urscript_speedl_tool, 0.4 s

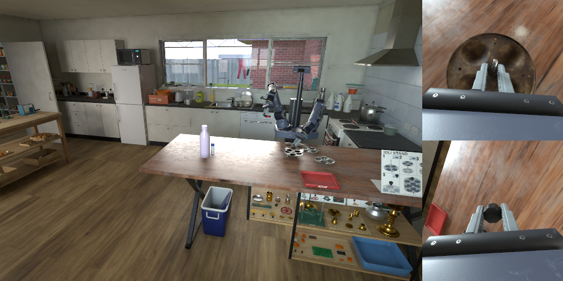R 528 536 2215, -34 80 -50, -32 40 86, 30. L 787 778 2024, -63 74 -25, -37 0 93, 18. Base. Camera 894, 0 34 94, 100 0 0

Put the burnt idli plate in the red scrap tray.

speedl(in_tool([0.000, 0.000, 0.000, 0.00, 0.00, 0.00]), a=5) # right
rq_move(255) # right
speedl(in_tool([0.021, -0.001, -0.020, 0.00, 0.00, 0.00]), a=5) # left
rq_move(254) # left
set_base([0.000, 0.000, 0.000])
